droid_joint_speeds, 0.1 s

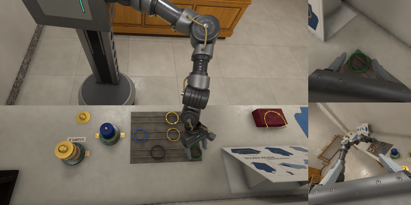R joints 116 20 -47 131 -66 2 -6, 329 64 515, 22 88 -42, 83 -39 -39, 110. L joints 94 59 -121 74 -38 -20 -44, 646 630 39, 53 34 -78, 54 -84 0, 77. Torso joints 736. Base. Camera 790 378 765, -45 6 -89, -5 99 9

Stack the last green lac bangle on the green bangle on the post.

[0.01, 0.00, 0.00, 0.01, 0.00, 0.00, 0.01, 0.00, -0.10, -0.02, 0.00, -0.05, 0.09, 0.00, -0.01, 0.30, 0.000, 0.000, 0.000, 0.00]
